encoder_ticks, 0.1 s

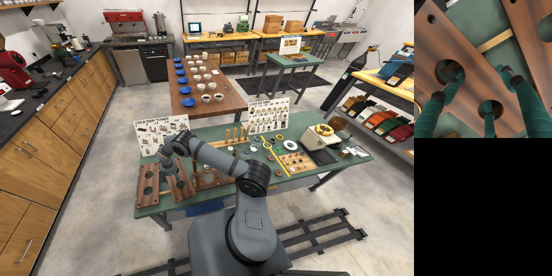R joints 23 -72 77 69 -10 39 25, 502 276 59, 1 1 -100, -23 97 1, 77. Torso joints 879. Base. Camera 17 150 953, 66 -16 -73, -23 -97 0
2314,1230,2923,2832,1936,2491,2335,77,879,0,0,2048

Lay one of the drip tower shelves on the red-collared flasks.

2312,1231,2916,2835,1932,2500,2335,65,879,0,0,2048
